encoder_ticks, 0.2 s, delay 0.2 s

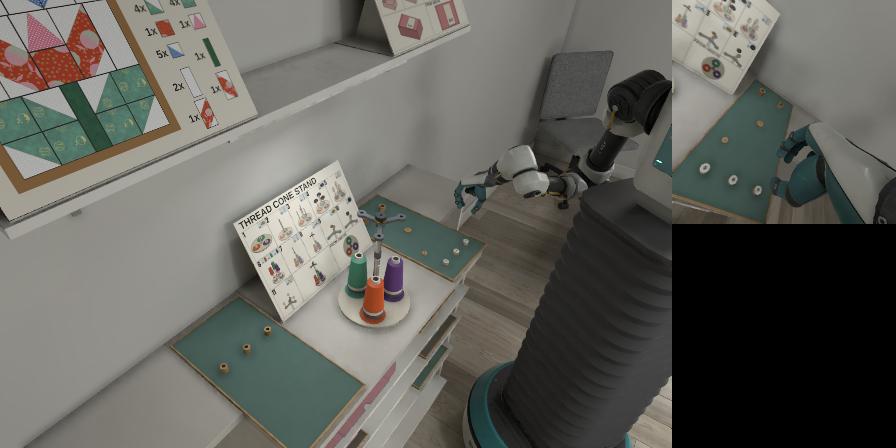R joints -19 17 133 -20 -101 68, 272 -369 171, 0 -1 -100, 40 -92 1, 28, tips 15 26 124, 23 69 125, 6 68 125, -10 40 66, -22 39 60. Torso joints 458. Base. Camera 1026 529 941, -28 -75 -61, -94 34 1
1830,2242,3566,1817,895,2818,28,15,26,124,23,69,125,6,68,125,-10,40,66,-22,39,60,458,0,0,2048

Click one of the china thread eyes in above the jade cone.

1729,2217,3458,1776,1039,2957,28,15,25,124,23,69,126,6,69,125,-10,41,65,-21,39,60,458,0,0,2048
